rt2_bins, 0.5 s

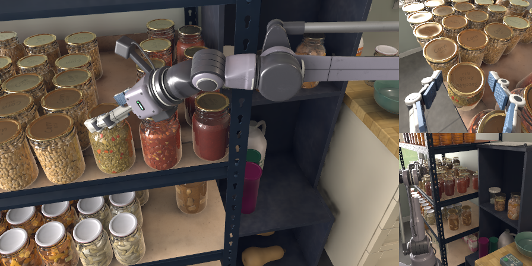R 573 417 472, 78 35 -52, 41 -91 0, 81. Camera 76 640 830, 58 -53 -62, -68 -73 -2

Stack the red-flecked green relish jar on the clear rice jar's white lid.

0 133 130 119 128 128 128 61
